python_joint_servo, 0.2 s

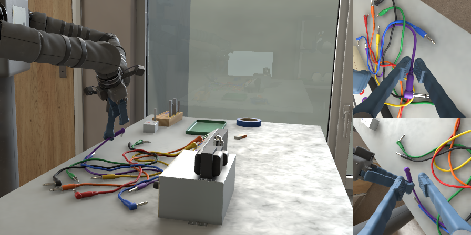R joints 64 74 -79 120 -93 56 -8, 450 -213 139, 17 62 -76, 52 -72 -47, 25. L joints 78 18 -106 100 -98 34 -109, 412 -165 68, -10 -70 -71, -10 71 -70, 6. Camera 477 -1558 388, 11 98 -18, 99 -11 2
right.servo_j([1.123, 1.290, -1.377, 2.096, -1.629, 0.978, -0.136])
right.gripper.move(0.025)
left.servo_j([1.355, 0.305, -1.857, 1.747, -1.714, 0.589, -1.907])
left.gripper.move(0.006)

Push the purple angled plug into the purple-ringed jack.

right.servo_j([1.122, 1.290, -1.377, 2.095, -1.626, 0.978, -0.137])
left.servo_j([1.347, 0.292, -1.853, 1.723, -1.659, 0.581, -2.156])
left.gripper.move(0.000)
